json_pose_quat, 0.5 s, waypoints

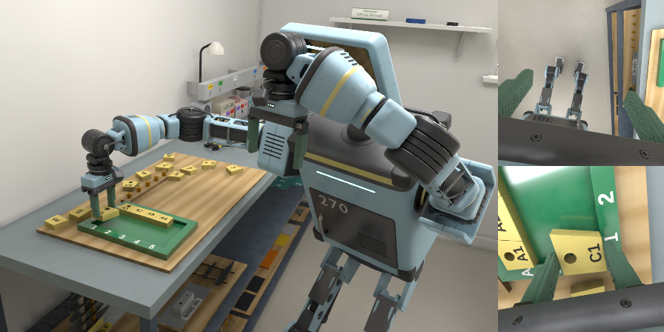R 531 -581 915, 0 1 -100, 95 31 0, 53. L 431 -35 1225, 1 0 -100, 0 -100 0, 110. Base. Camera 1066 452 1513, -70 -61 -37, -67 74 6
{"right": {"position": [0.531, -0.581, 0.915], "rotation": [0.004, -0.588, -0.809, -0.003], "gripper": 0.053}, "left": {"position": [0.431, -0.035, 1.225], "rotation": [0.001, -1.000, 0.001, -0.003], "gripper": 0.110}, "base": [0.000, 0.000, 0.000]}

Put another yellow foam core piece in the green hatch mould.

{"right": {"position": [0.531, -0.581, 0.909], "rotation": [0.003, -0.590, -0.808, -0.004], "gripper": 0.052}}
